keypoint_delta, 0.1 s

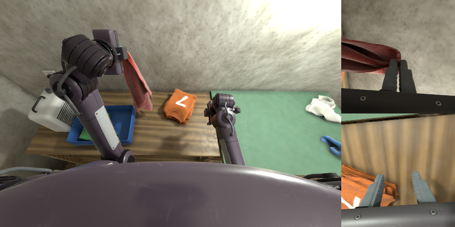R 211 627 322, 0 99 14, 0 14 -99, 44. L -173 277 411, 0 50 86, 0 -86 50, 3. Base. Head 0 60. Camera 779, 0 87 50, 100 0 0

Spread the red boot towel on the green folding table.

R500500500 L500500500500503498500495502 B500500500 E500500
